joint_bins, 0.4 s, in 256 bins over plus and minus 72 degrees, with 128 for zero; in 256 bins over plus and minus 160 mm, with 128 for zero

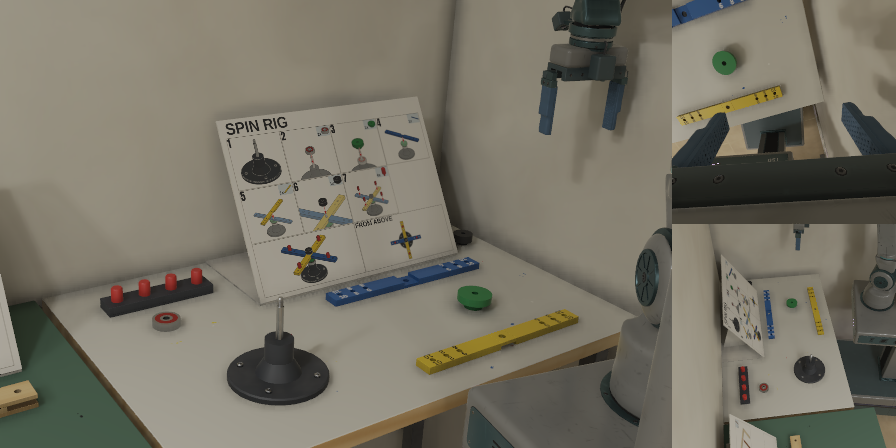R joints 24 6 7 104 -1 70 -17, 462 -126 302, 0 0 -100, 0 -100 0, 110. Torso joints 484. Camera -607 749 641, 85 -38 -37, -39 -92 5

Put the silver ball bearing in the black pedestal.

126 127 129 126 128 131 131 255 128
